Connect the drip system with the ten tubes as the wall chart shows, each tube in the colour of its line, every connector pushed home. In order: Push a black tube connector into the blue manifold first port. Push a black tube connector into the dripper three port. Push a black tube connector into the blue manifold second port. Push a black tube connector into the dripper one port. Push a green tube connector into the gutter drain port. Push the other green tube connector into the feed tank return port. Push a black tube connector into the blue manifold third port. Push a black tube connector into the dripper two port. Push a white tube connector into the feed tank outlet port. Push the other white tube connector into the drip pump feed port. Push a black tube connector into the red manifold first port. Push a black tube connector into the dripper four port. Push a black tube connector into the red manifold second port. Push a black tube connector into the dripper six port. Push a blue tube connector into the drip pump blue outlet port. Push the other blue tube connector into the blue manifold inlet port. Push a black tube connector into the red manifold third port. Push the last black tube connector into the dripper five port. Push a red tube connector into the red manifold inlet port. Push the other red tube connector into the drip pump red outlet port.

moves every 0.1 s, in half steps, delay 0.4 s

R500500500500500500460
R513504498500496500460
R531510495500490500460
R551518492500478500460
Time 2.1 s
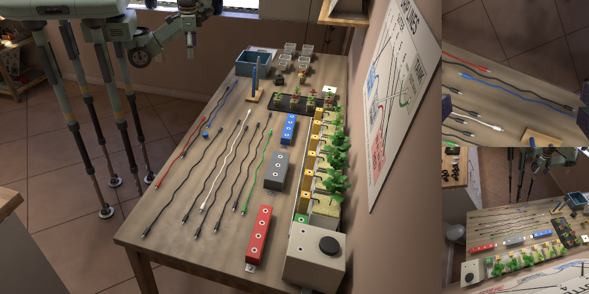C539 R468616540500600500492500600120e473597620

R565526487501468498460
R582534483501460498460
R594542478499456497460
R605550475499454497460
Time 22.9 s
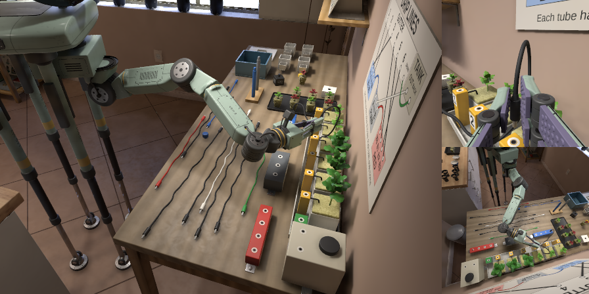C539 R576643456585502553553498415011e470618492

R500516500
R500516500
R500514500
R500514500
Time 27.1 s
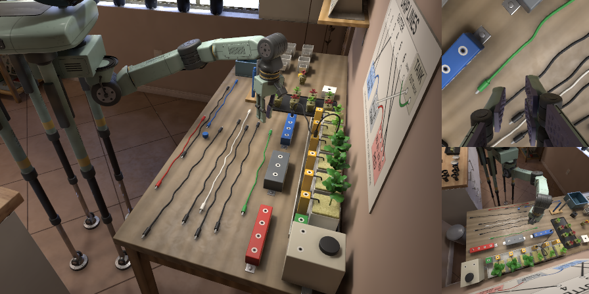C539 R537649480499600503409500458021e470615532

R498562540500528500500
R498552520500510500500
R499530506
hold
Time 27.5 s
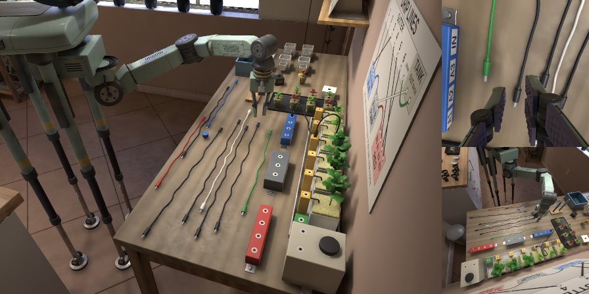C539 R534657497501600503401500516021e466618550

hold
hold
R500514500500500500497
R501528498
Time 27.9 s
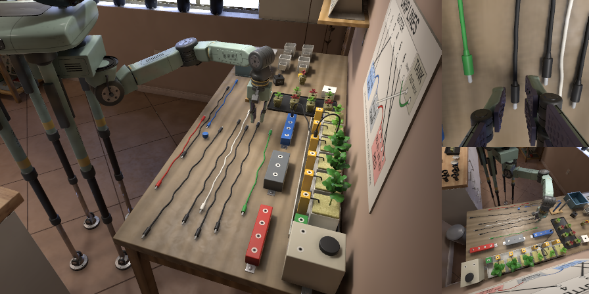C539 R534668503501600503404500529021e464623557

R501534498
R501532498
R500522500
R500514500500500500482
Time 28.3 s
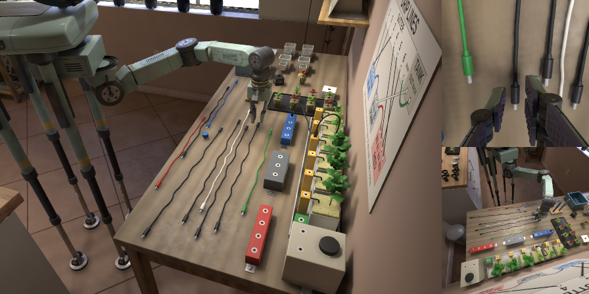C539 R534669502501600503404500529020e464624557

R500506500
hold
hold
hold
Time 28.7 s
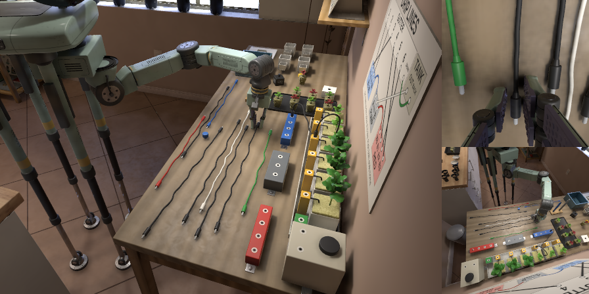C539 R534676502501600503404500529018e464627558

hold
hold
hold
R503480511500498500500
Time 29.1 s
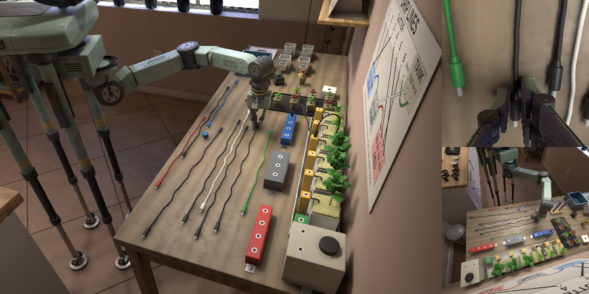C539 R534676502501600503404500529011e464627558

R507458520500492500500
R511452525500474500500
R514462524502454501500
R513472517502438501500
R511478509500428500500
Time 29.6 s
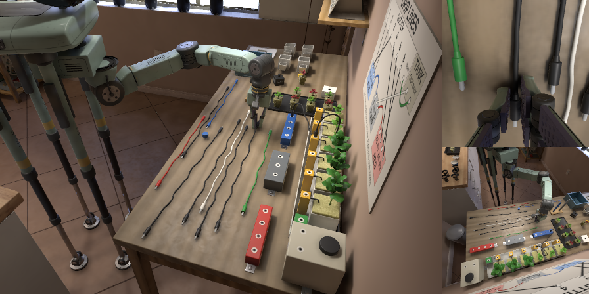C539 R535673504501600503404500527011e464626558

R512484500500424500500
R514486492500422500500
R514488483501424498500
R515488479501422498500
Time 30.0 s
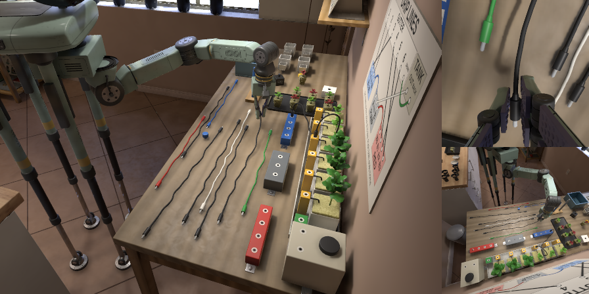C539 R537665508499600504401500490011e464622556

R515488474498424496500
R517488471493424489500
R519490472489430475500
R518492473485434461500
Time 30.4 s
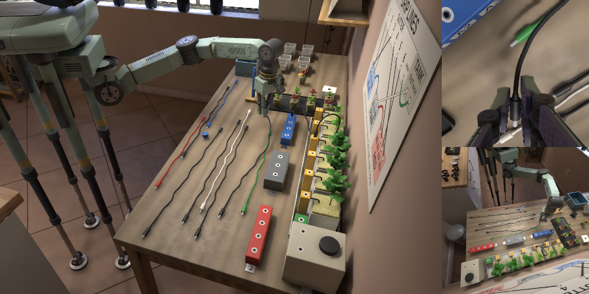C539 R540662506498600503423500436011e466619551

R519492476487440451500
R520492477490444446500e469484549
R519492479495446444500e478478526
R519494483503444444500e494488503
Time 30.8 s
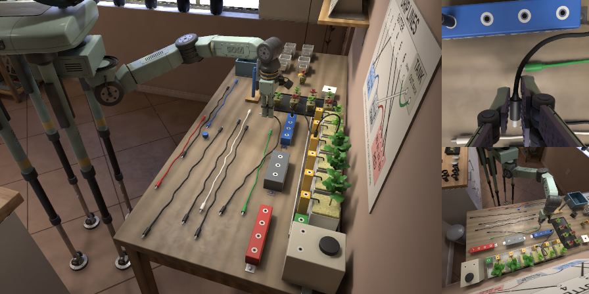C539 R544660500510599498468502405011e465617550

R520494486510444443500e512496475
R520494489516446445500e522486446
R522494494521448443500e528474419
R522494499526452443500e534486406
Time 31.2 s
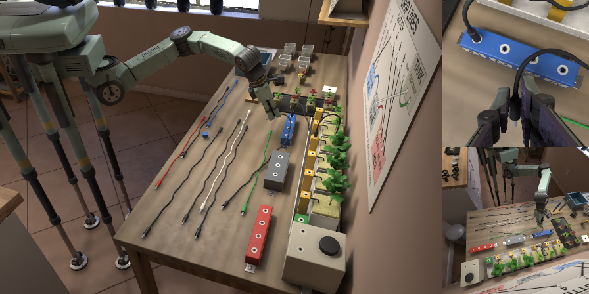C539 R548659495548587506511501401011e459613559

R524494502533460443500
R527494506538470446500
R526494511534480453500
R526498515530490460500
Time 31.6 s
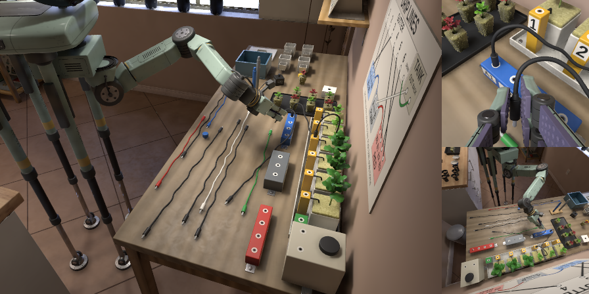C539 R553657493571558539549500413011e463610549

R528502523522496474500
R528504523512498486500
R519502515505500496500
hold
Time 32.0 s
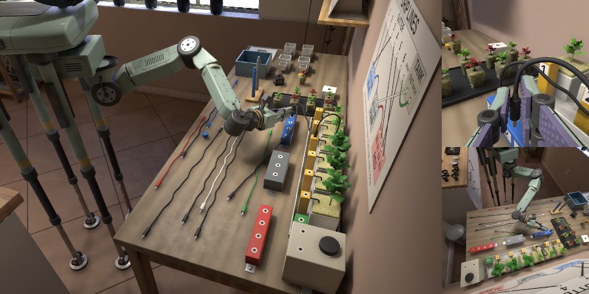C539 R559656495576517563564498423011e470613531

R499500502
hold
hold
hold
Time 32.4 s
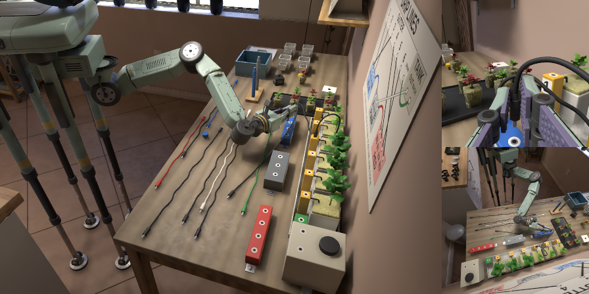C539 R563657498576504565565498424011e472617528

hold
hold
hold
hold
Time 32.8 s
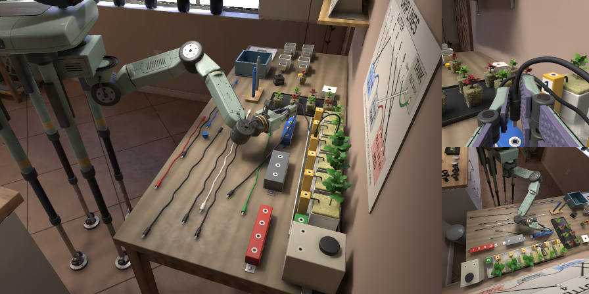C539 R563657498576505564565499424011e472617528

hold
hold
hold
hold
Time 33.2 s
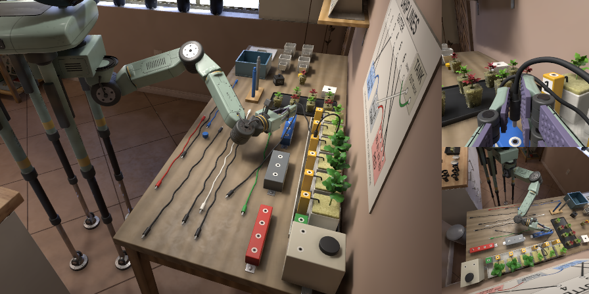C539 R563657498576505565565499424011e472617528

hold
hold
hold
hold
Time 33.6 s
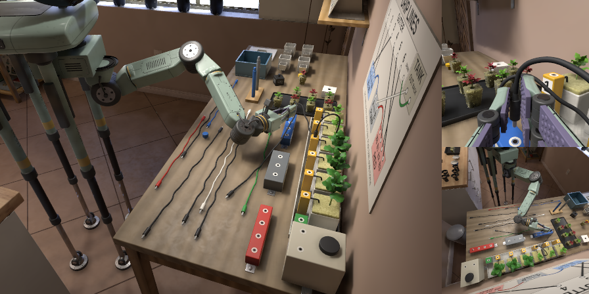C539 R563657498576505565565499424011e472617528

hold
hold
R500502500
R502510501
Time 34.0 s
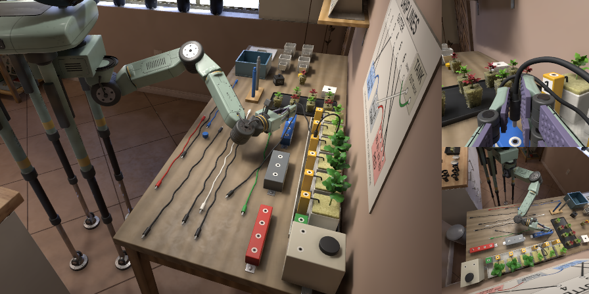C539 R563657498576505565565499424011e472617528

R503518499
R501522498
R500520500
R500518500
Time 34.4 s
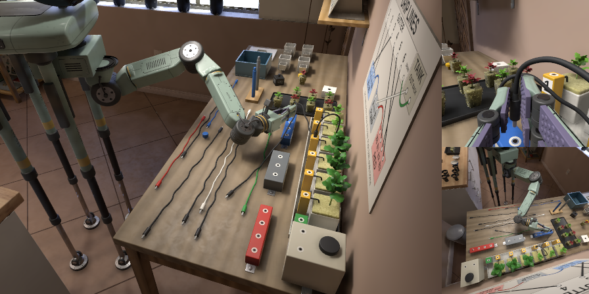C539 R563657498576505565565499424011e472617528

R500516500
R500512500
R500514500
R498518499
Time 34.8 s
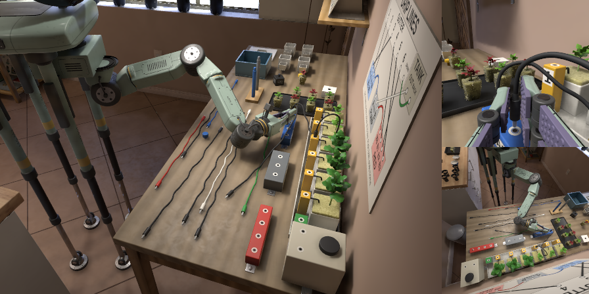C539 R564662499576505565565499424011e472620528

R500522500
R500526500
R500530500
R500530500
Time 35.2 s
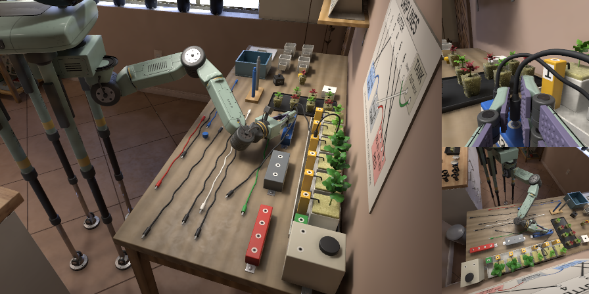C539 R564664498576504565565498424011e473622527

hold
hold
R500512500
R499504502497500505510
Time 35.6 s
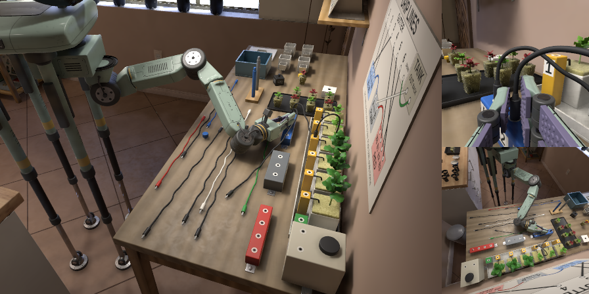C539 R563666498576502565565498424011e474624527

R499502502
hold
hold
R499498497499500502500
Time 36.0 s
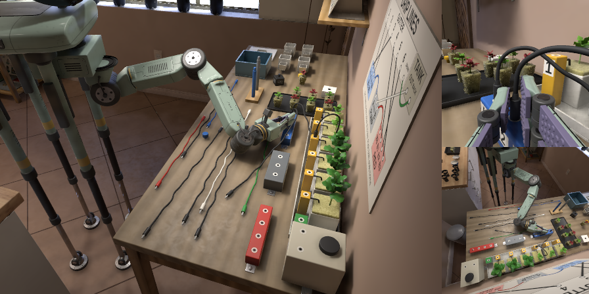C539 R563666498576502565565498424011e473623527

R491494488497500505500
R477490475492500509500
R465486461488500514500
R454484443485500519500e494472487
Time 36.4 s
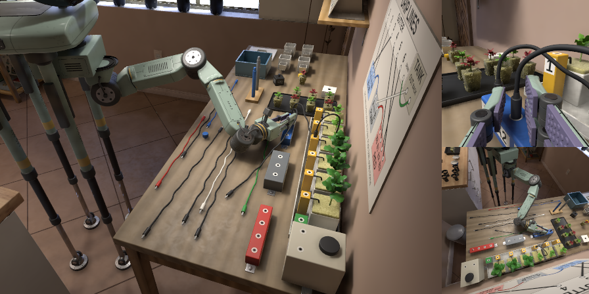C539 R563666499576504565565498424021e473623527

R445482424480500526500
R439482407474500533500
R435486397467500541500
R429488387461498547500
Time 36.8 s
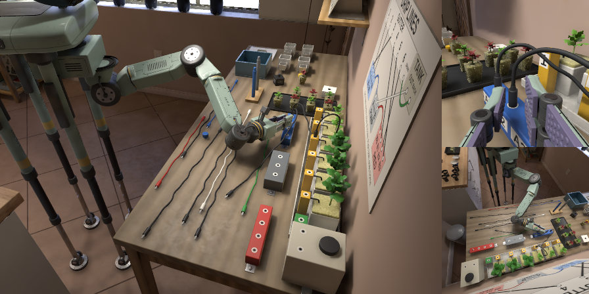C539 R558664492576515564565498424021e473620527

R427490383458496549500
R427494383457494551500e500498440
R423498381454490552500e496494435
R425500382452486551500e493494436
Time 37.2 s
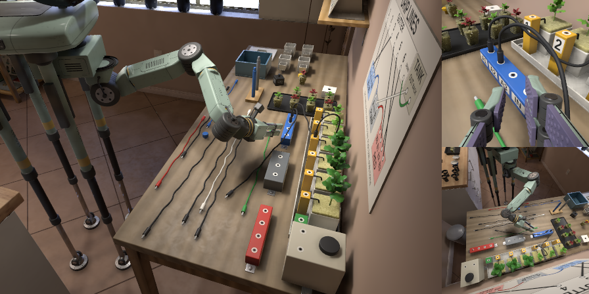C539 R544660471568547557565499424021e472616522

R423508381448484553500e495508444
R427512386448484551500
R436524398453484542500
R449532417461486531500
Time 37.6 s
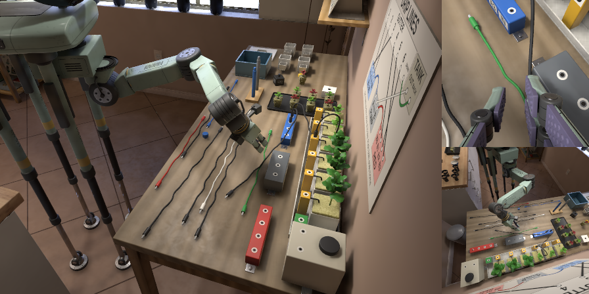C539 R527659446540584538569500428021e472615509

R462536438475488520500
R473536454483490513500
R486522476
R497508494
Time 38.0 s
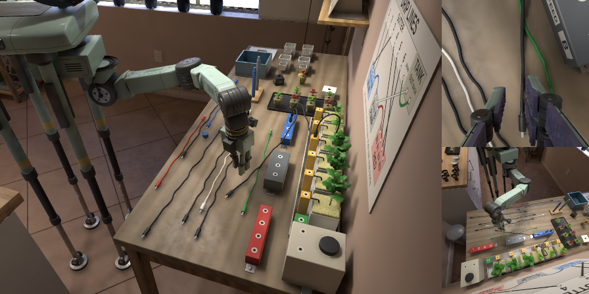C539 R512662423506600508577500436021e472620499

hold
hold
hold
hold
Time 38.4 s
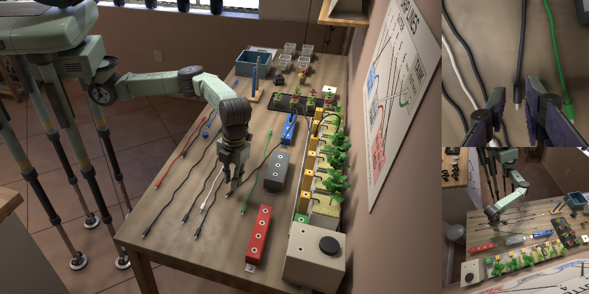C539 R507668415498600497580500440021e473626497

R503514499500502500497
R506530501500504500500
R506536501500504500500
R504532500
R500522500500502500500
R500514500500502500482
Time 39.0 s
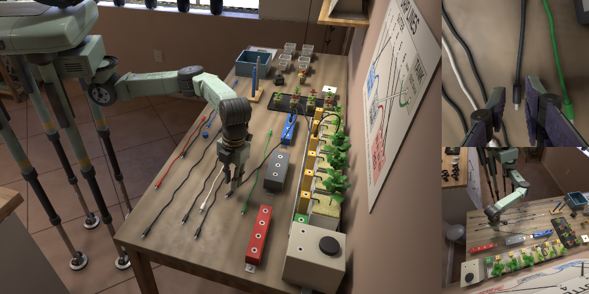C539 R508668415498600497580500440021e473627497

R500506500500500500500
R500502500
hold
hold
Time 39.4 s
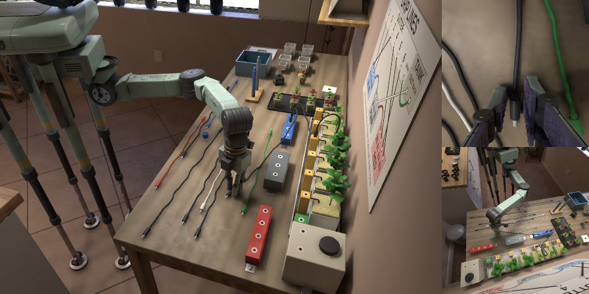C539 R509675415498600497579500438018e474630498

hold
hold
hold
R502478504
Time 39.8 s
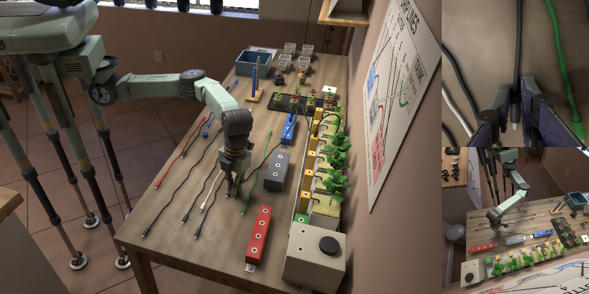C539 R509676415498600497578500438011e474630498

R507454508
R517434522504502498500
R533428535509502492500
R553426556526504478500
R565430575541506466500
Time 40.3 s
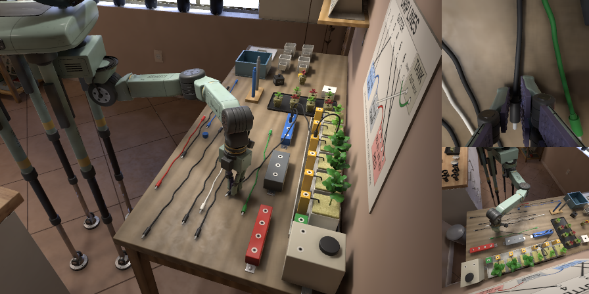C539 R509675416498600497578500438011e474629498

R577436586549506459500
R585446593551504456500
R589454598553504452500
R591462599553504452500
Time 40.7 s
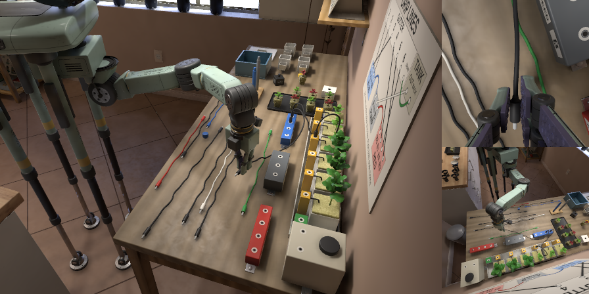C539 R518658426509599511577500436011e471620497

R592472600550506453500
R593478598548506454500
R593484598546506453500
R593486598547506451500
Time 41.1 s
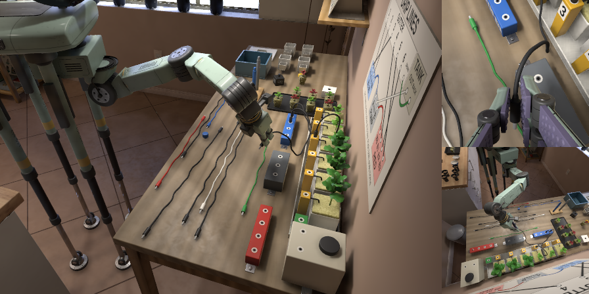C539 R536647446540580544575499433011e468610496

R595492599547508451500
R597498596544508456500
R592504588531506470500
R588508583518506481500
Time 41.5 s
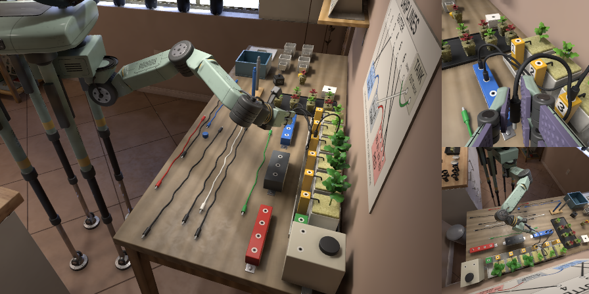C539 R556642467563543564572498430011e468607502

R573508573508506491500
R561510558
R548508544
R534510529
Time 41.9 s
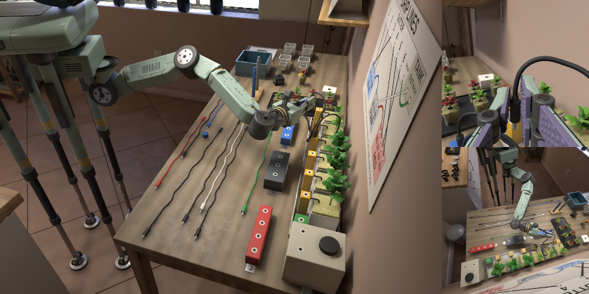C539 R574641485572508569569498428011e471613507

R518506517
hold
hold
hold
